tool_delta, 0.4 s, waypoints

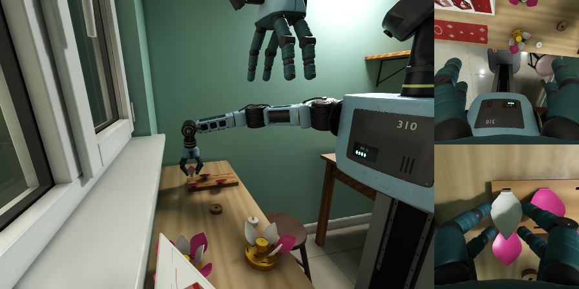R -136 415 906, -2 99 10, 98 0 21, 37, tips 19 -27 132, 19 27 131, -19 23 130, -19 -23 131. L 109 -13 392, 0 100 0, -29 0 96, 112, tips 19 66 131, 19 -66 131, -19 -66 131, -19 66 131. Base. Camera 498, -1 30 95, 100 3 0

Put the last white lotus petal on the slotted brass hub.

R435515412499500517485t500503500i500495499m500500500r500500500 L500500500
